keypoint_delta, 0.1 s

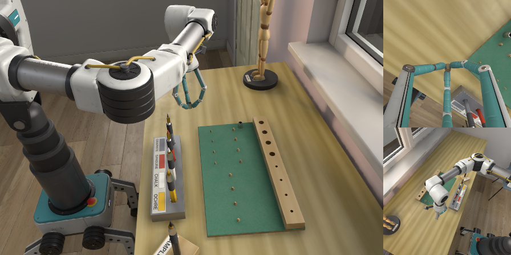R -55 598 821, 0 100 0, 26 0 -96, 11, tips 0 -11 199, 12 7 199, -11 6 199. Base. Camera 1411, -5 65 76, 100 8 0

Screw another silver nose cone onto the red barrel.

R493444469497500487501500514t500508497i490494496m511493496
